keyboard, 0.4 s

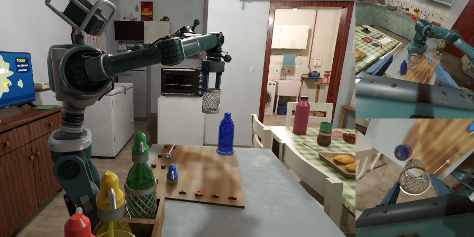R 154 118 1078, -1 100 1, -69 0 -72, 77. L 108 -78 1282, 30 37 -88, -95 0 -32, 110. Base. Camera 421, 1 23 97, 100 -2 0

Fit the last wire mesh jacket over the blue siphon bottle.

R> d65 r10 s9 l1 x8
